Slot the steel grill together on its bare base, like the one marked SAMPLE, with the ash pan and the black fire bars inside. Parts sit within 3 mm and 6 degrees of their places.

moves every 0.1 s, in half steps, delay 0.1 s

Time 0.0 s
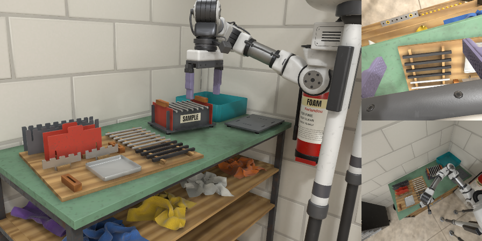C514 R520539476500600500432500426110e547497562

hold
B500501499
B502505496
B504511493
B506518489
B507523486
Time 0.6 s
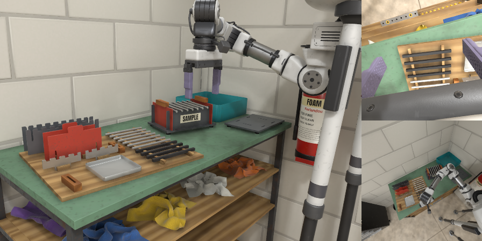C514 R519539477500600500432500427110e546497562

B509528482
B511532479
B512536476
B513539474
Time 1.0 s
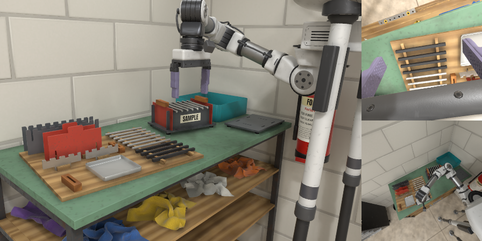C514 R507539479500600500428500431110e538497562

B514541473
B515543472
B516545471
B516545470
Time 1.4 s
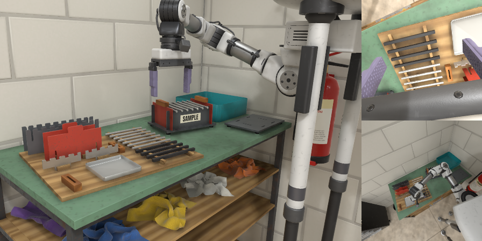C514 R492539482500600500422500437110e529497563

B515544471
B514543472
B514541473
B514539475
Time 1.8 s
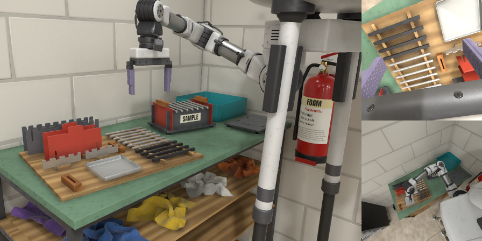C514 R477539488500600500418500443110e521497565

B512535477
B510531480
B509526482
B507521486
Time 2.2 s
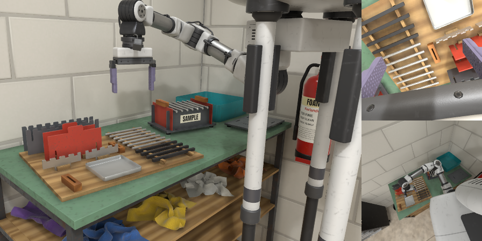C514 R466539492500600500414500448110e515497566

B505516489
B503511493
hold
hold
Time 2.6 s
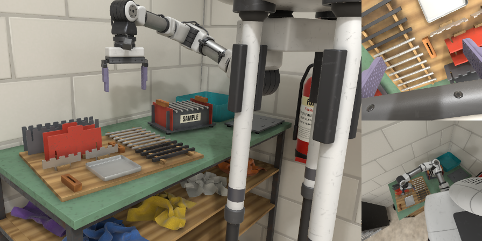C514 R460539495500600500413500451110e512497568

hold
hold
hold
R481516491500480500460
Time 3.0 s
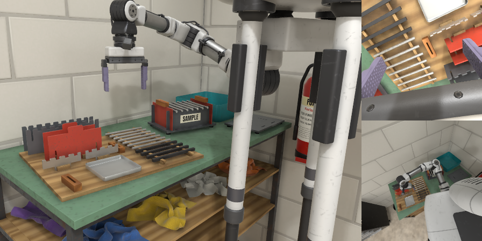C514 R460539495500600500413500451110e512497568

R463532481500458500460
R448546473500442500460
R443548474500436500500
R441550472500434500460e452540469
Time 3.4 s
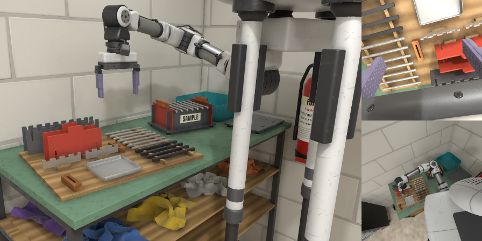C514 R452546491500600500431500427096e503504563

R442548471500432500460e457536467
R441550469500432503460e458532463
R441550472500434503460
R441550472500434500460
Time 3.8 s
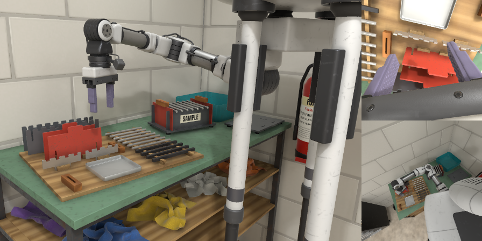C514 R442554486500600500467500406065e496510557

R441548472500434500500
R442550471499432501500e465526456
R442550471500432503500
R441552472500434503500
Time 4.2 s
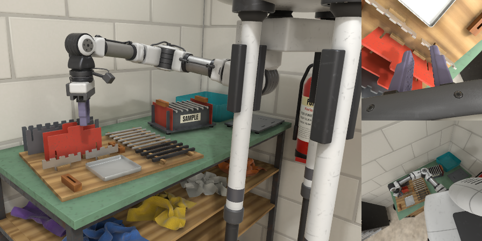C514 R428566479501600500519500402025e486518546

R441554472500434500500
R447552475500440500500
R457544476500448503500
R474526487500470503500
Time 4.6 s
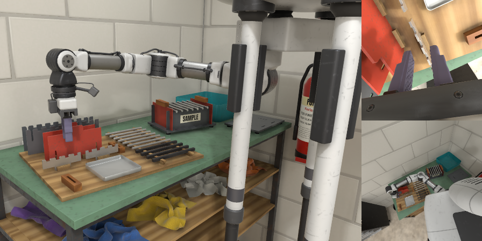C514 R418576474501600500555500417025e482523538

hold
R499500501500498500500
Re500490500
R500500500
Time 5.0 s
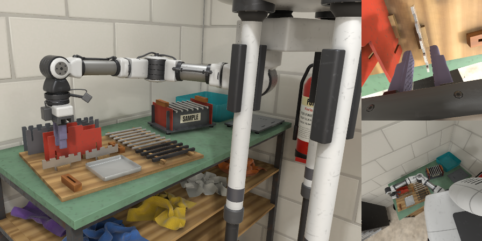C514 R415579472500600500566500425025e480525535

hold
R500502500
R500518500
R500536500
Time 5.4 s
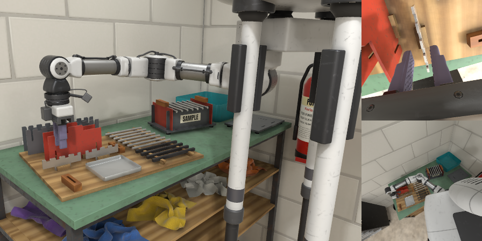C514 R415579472500600500566500425025e480524535

R500548500
R499550501
R500542500
R500532500
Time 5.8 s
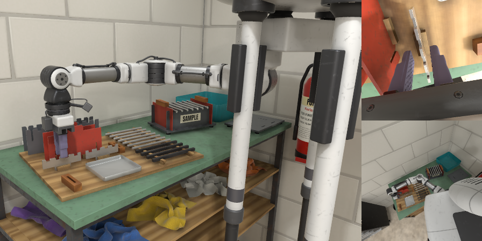C514 R415589472500600500566500425025e480530535

R500518500
hold
hold
hold
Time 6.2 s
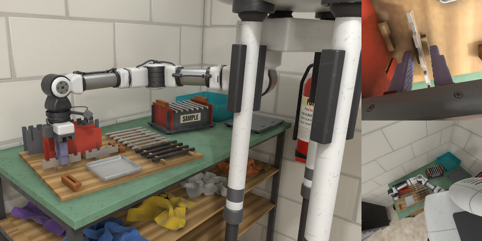C514 R415592472500600500566500425025e480532535

R500498500500500500475
hold
hold
hold
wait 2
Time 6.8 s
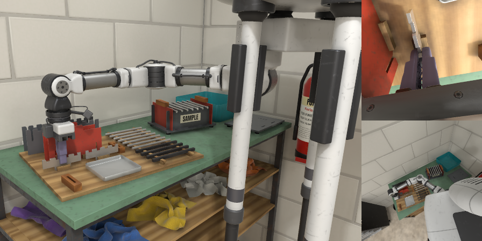C514 R415592472500600500566500425004e480531535

R500486500
R500458500e499476504
R506428505500502500500e506458511
R515408517500504500500e512448522
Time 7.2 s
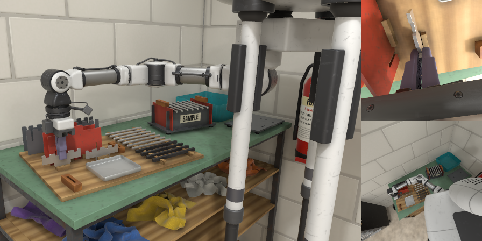C514 R415587472500600500566500425004e480530535

R531400534500508500500
R544400552500514500500
R559408569500518500500
R569422578500520500500e556460580
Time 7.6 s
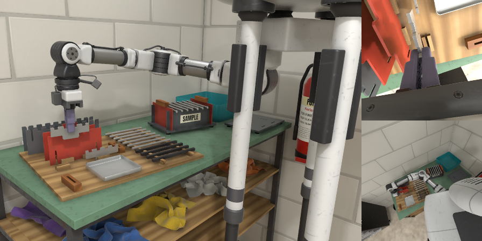C514 R422567480499600500561500420004e484520543

R578444587500520497500e566468584
R584470592500522497500e578484590
R589490595500524497500e588498591
R592498595500526500500e596502588
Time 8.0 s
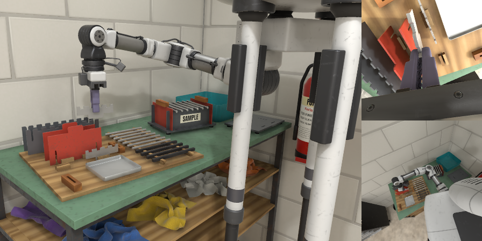C514 R437557498499600500548500412004e497514560

R595498595500526500500e604504582
R595498595499526499500e613492573
R595500592500526497500e624476564
R596500590500526497500e628480554
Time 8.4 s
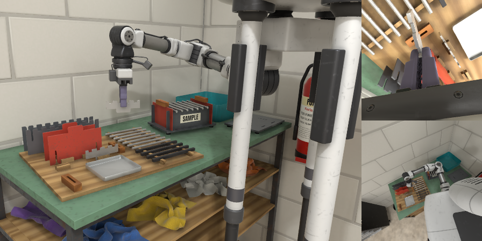C514 R456556518499600500532500405004e519514578

R598498589501524499500e632494547
R598498589500524500500e637504538
R599498587499526499500
R600498586499526499500
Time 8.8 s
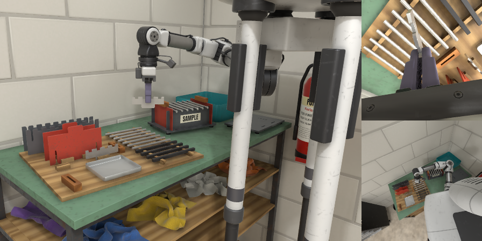C514 R476556536499600500515500401004e545511588

R602498585500524500500e649492500
R605498584501524499500e654478485
R606498583500526497500e646492476
R604498579499526499500e638510467
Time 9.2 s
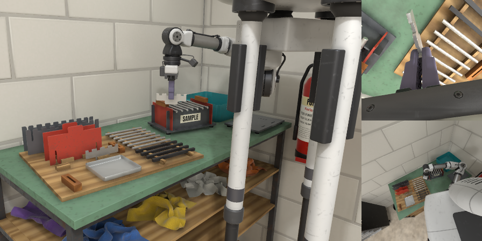C514 R499556555500600500495500400004e583511587

R604498579500526500500e639494452
R606498577501524499500e634482439
R607498576501524499500e621496435
R608498574500524500500e605516434
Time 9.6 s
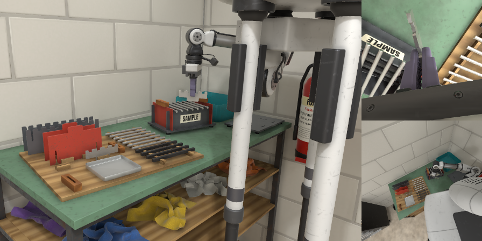C514 R520556572500600500477500403004e610511576

R608498574500526500500e598496425
R611500571501526499500e587482419
R611500569501526499500e575490423
R612506567500524500500e566512430
